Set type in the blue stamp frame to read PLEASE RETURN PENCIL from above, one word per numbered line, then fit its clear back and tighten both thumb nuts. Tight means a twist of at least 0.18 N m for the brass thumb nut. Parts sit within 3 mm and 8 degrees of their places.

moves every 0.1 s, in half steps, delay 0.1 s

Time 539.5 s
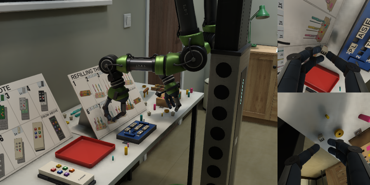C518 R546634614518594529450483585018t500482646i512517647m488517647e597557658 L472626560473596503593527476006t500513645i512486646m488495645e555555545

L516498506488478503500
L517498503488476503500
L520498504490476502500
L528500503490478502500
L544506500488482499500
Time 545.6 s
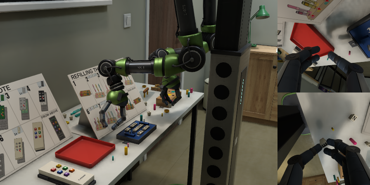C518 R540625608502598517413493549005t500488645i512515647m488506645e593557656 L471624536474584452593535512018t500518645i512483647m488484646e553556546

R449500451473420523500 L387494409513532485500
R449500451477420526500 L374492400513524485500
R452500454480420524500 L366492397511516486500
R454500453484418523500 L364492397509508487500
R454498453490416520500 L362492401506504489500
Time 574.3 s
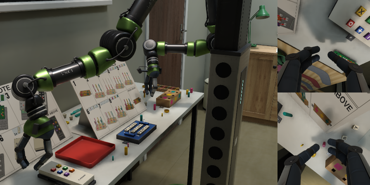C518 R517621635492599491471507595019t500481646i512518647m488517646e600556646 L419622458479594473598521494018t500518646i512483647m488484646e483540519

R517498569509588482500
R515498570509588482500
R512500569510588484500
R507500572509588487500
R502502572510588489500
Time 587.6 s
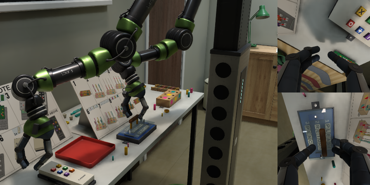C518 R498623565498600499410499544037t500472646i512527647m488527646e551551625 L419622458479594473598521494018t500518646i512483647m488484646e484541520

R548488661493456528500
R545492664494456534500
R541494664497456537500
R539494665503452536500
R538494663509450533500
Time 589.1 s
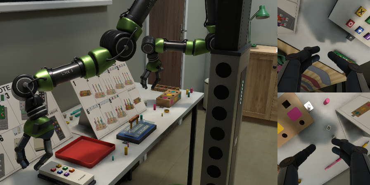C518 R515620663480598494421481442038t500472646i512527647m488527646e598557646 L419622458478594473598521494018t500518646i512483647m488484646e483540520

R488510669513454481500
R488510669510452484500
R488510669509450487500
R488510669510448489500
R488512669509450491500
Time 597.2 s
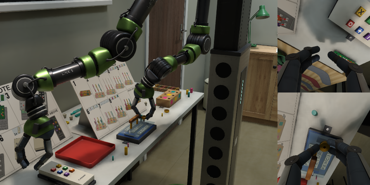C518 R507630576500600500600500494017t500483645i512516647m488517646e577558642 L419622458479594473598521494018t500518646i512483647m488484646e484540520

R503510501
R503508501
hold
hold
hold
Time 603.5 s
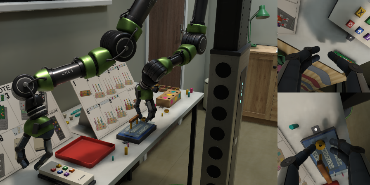C518 R509631574505600496572493431033t500472647i512522647m488522646e569556632 L419622458479594473598521494018t500518646i512483647m488484646e484541520

R553500500t500508498
R542500487t500509498
R523498478t500507498
R504500471t500501500
R482498471t500498500
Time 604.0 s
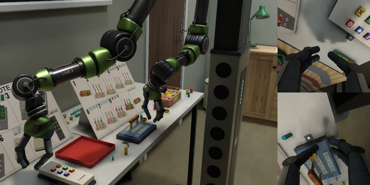C518 R517631573505600496572493431025t500480645i512522647m488522646e573557635 L420622458478594473598521494018t500518646i512483647m488484646e484540520

R465500472t500497501
R453498480
R446498488t500495502
R451500503t500491502
R459500517t500488503
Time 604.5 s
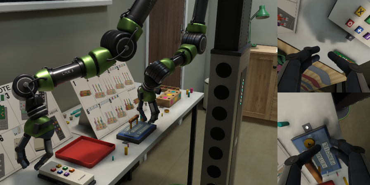C518 R510631568505600495572493431020t500485643i512522647m488522646e568556629 L420622458478594473598521494018t500518646i512483647m488484646e484540520

R480502529t500488503
R500500533
R523498531t500501500
R539498528
R550500519t500504499
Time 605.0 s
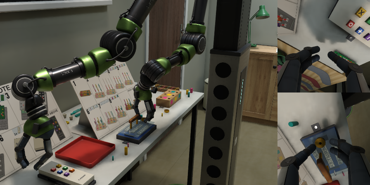C518 R508631573505600495572493431032t500473647i512522647m488522646e568556631 L419622458479594473598521494018t500518646i512483647m488484646e484541520

R554502512t500505499
R553502500t500508498
R543500489t500509498
R527498487t500507498
Rt500501500
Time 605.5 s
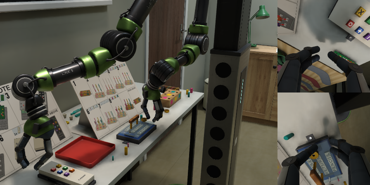C518 R517631574505600496572493431026t500478645i512522647m488522646e573557636 L420622458479594473598521494018t500518646i512483647m488484646e484540520

Rt500498500
Rt500497501
hold
hold
R498500492
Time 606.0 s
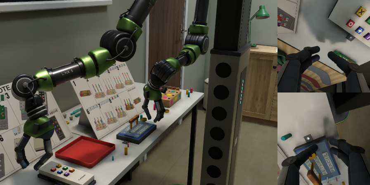C518 R518631574505600496572493431028t500477646i512522647m488522646e573557636 L419622458479594473598521494018t500518646i512483647m488484646e484540520

R493500479
R478500473
R465498472
R452498478
R445498486
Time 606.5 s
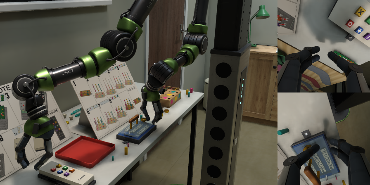C518 R515631570505600496572493431022t500483644i512522647m488522646e571556632 L420622458478594473598521494018t500518646i512483647m488484646e483540520

R448500502t500491502
R459500517t500488503
R480500529t500489502
R502500532
R523498531t500501500
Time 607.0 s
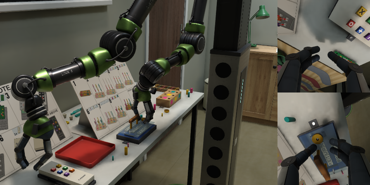C518 R506631571505600496572493431031t500474646i512522647m488522646e567555628 L419622458479594473598521494018t500518646i512483647m488484646e484540520

R539500528t500503500
R549500519t500504500
R554502512t500505499
R553500500t500507498
R542500487t500509498
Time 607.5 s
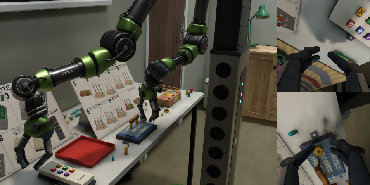C518 R514631576505600496572494431032t500472646i512522647m488522646e572557635 L419622458479594473598521494018t500518646i512483647m488484646e484540520

R524498476
R504500471t500501500
R482498471t500499500
R466500474t500498500
R453498480t500498501
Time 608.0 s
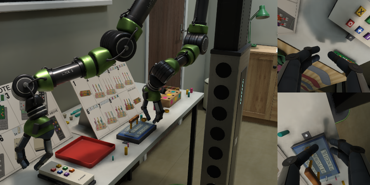C518 R516631571505600496572493431025t500480645i512522647m488522646e572557633 L420622458478594473598521494018t500518646i512483647m488484646e483540520

R446498488t500495502
R451500503t500491503
R459500517t500488503
R480502529t500488503
R500500533
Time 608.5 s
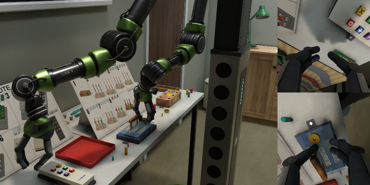C518 R507631569505600496572493431028t500477646i512522647m488522646e567555628 L419622458479594473598521494018t500518646i512483647m488484646e484540520

R523498531t500500499
R539498528t500504499
R549500519
R554500512t500505499
R553502500t500507499
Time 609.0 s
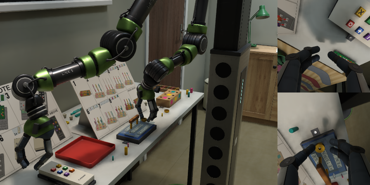C518 R511631575505600496572494431034t500471647i512522647m488522646e571557634 L419622458479594473598521494018t500518646i512483647m488484646e484540520

R542500487t500509498
R523500478
R503500472t500502500
R482498471t500498500
R465498472
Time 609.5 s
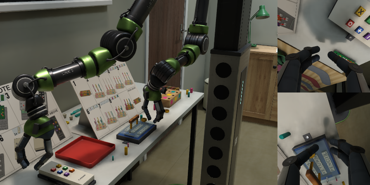C518 R517632572505600496572493431025t500479645i512522647m488522646e573557634 L420622458478594473598521494018t500518646i512483647m488484646e484540520

R453498480
R446498488t500495502
R451500503t500491503
R458500515t500487504
R479502527t500488503
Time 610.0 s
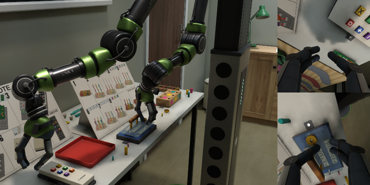C518 R508631568505600495572493431023t500481644i512522647m488522646e567555628 L420622458478594473598521494018t500518646i512483647m488484646e484540520

R500500533
R524498533t500501500
R540498530t500504499
R550500519
R554500512t500505499
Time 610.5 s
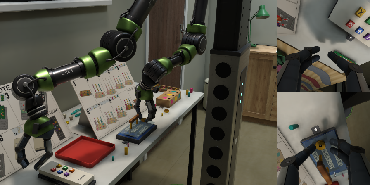C518 R509631574505600495572493431033t500472647i512522647m488522646e569556632 L420622458479594473598521494018t500518646i512483647m488484646e484541520

R552500498t500507498
R543500489t500509498
R527500487t500506498
Rt500501500
Rt500499501
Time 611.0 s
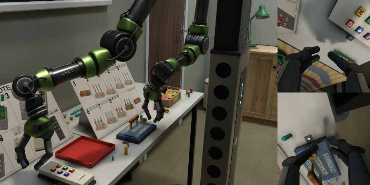C518 R518632574505600496572494431025t500479645i512522647m488522646e573557636 L420622458478594473598521494018t500518646i512483647m488484646e484540520

Rt500498501
hold
Rt500499500
R500498496
R495498485
R486498475
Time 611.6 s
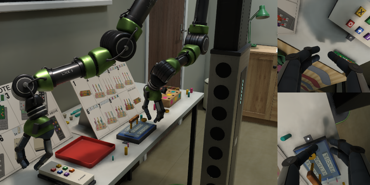C518 R518632574505600496572493431027t500477645i512522647m488522646e573557635 L419622458479594473598521494018t500518646i512483647m488484646e484540520

R472500473
R460500476
R448498482
R446500494t500493502
R453502508t500490503
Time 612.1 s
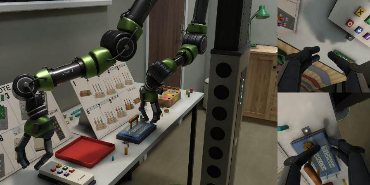C518 R513631569505600496572493431020t500485643i512522647m488522646e569556629 L420622458478594473598521494018t500518646i512483647m488484646e484540520

R469500523t500487503
R490500531t500490502
R512498532t500497500
R532498531t500502500
R545500526
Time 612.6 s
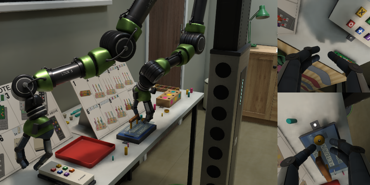C518 R506632572505600495572493431032t500473646i512522647m488522646e567556630 L419622458479594473598521494018t500518646i512483647m488484646e484541520

R554500517t500504499
R554502506t500506499
R549500493t500508498
R533500480t500508498
R514498474t500504499
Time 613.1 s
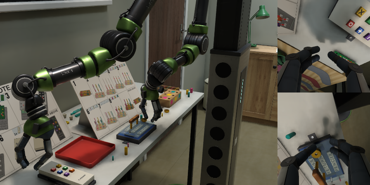C518 R516632575505600496572493431029t500476646i512522647m488522646e573557636 L419622458479594473598521494018t500518646i512483647m488484646e484540520

R491500471t500500501
R472500473t500498501
R459500477
R449498484t500496501
R446498494t500492502
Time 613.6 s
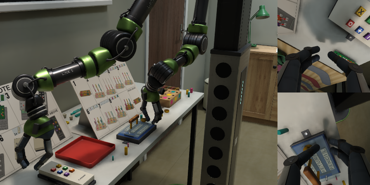C518 R515632570506600496572493431021t500484644i512522647m488522646e570556631 L420622458478594473598521494018t500518646i512483647m488484646e484540520

R453500508t500489503
R469500528t500486503
R494500549t500489502
R510500550499492503500t500497500
R514502535503478505500t500503499
